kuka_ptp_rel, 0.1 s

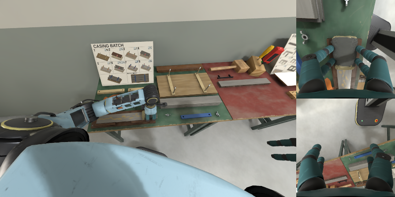R joints 81 120 -62 139 109 -100 -69, 245 -403 306, 0 0 -100, 0 100 0, 112, tips 19 -66 131, 19 66 131, -19 66 131, -19 -66 131. L joints 30 27 -59 112 41 -103 85, 358 75 48, -1 0 -100, -93 -36 1, 50, tips 19 31 131, 19 -35 131, -19 -35 131, -19 32 131. Torso joints 747. Base. Head 16 58. Camera 118 17 633, 51 15 -85, 27 -96 0

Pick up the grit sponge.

L: PTP_REL {A1 -0.01, A2 -0.04, A3 -0.02, A4 -0.08, A5 -0.03, A6 0.04, A7 -0.02}
L: GRIP(46.3)
